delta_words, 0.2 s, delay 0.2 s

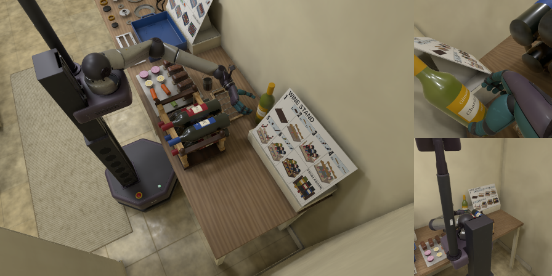R 208 1127 826, 90 35 -26, -28 0 -96, 76, tips 15 1 124, 21 92 125, 4 93 125, -12 93 122, -27 91 109. Base. Camera 1255, -2 87 49, 100 2 0

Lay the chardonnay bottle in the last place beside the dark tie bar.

R right 8 down 2 near 3 tipaway 0 open 10t500493500i500508500m500507500r500507500l499509496 B500500500
